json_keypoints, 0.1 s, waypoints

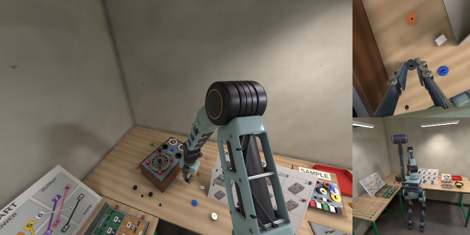R 383 200 865, 0 0 -100, -31 -95 0, 23. Base. Head 17 35. Camera 5 160 1576, 79 23 -57, 29 -96 0
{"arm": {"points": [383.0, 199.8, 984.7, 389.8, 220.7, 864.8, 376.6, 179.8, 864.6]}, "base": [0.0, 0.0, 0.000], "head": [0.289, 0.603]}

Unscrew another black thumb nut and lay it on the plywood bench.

{"arm": {"points": [383.0, 199.9, 943.4, 389.4, 215.2, 823.4, 377.0, 184.8, 823.4]}, "base": [-0.2, 0.5, 0.000]}
